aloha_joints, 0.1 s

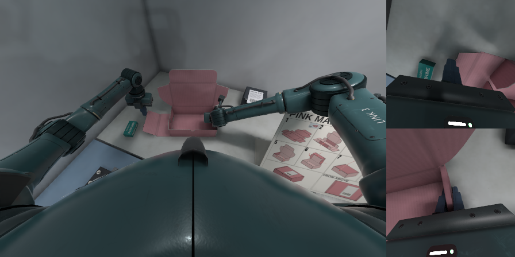R joints 79 23 -122 92 30 -59 104, 537 -112 26, 63 -6 -78, -3 -100 6, 12. L joints 51 28 -50 67 49 -94 27, 549 258 51, -1 6 -100, 2 -100 -6, 0. Torso joints 452. Base. Head 0 56. Camera 97 1 568, 56 0 -83, 0 -100 0
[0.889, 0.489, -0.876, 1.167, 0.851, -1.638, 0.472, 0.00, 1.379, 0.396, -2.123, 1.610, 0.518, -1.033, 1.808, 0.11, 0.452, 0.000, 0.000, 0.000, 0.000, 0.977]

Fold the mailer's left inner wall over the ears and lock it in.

[0.895, 0.474, -0.871, 1.235, 0.847, -1.659, 0.524, 0.00, 1.336, 0.374, -2.142, 1.569, 0.439, -1.052, 1.856, 0.08, 0.451, 0.000, 0.000, 0.000, 0.001, 0.976]
